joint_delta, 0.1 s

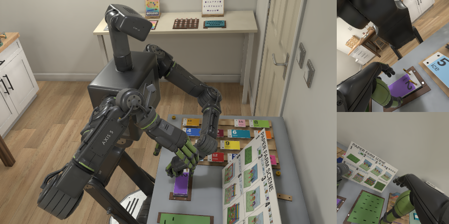R joints 120 86 -70 137 100 -100 52, 302 -308 420, 0 0 -100, 100 0 0, 96, tips 15 -12 123, 21 106 124, 4 106 125, -13 107 122, -28 104 102. L joints 55 4 -85 90 92 -87 -86, 241 -83 53, -1 -3 -100, 98 18 -2, 65, tips 15 -6 125, 24 -86 126, 6 -87 126, -10 -42 63, -22 -40 57. Torso joints 473. Base. Camera 506 -874 1069, -27 73 -63, 95 30 -7

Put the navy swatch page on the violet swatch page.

R499501499502499501501500 L524523523542524496548501t500499500i500500500m500501500r500500501l501500501 T501 B500500500
